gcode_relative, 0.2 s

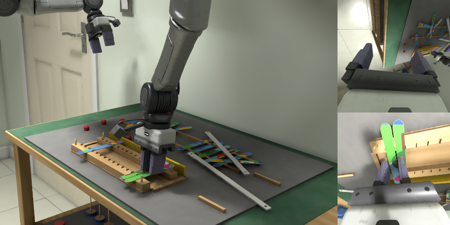R 121 -401 48, -11 -3 -99, -28 96 0, 23. L 223 330 235, 10 -38 -92, 22 -89 40, 94. Base. Camera -268 -1322 492, 41 87 -29, 91 -42 1

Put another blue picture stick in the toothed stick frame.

T1 G91 G1 X3.8 Y5.8 Z14.6 A0.8 B-2.8 C-2.7 S23.3
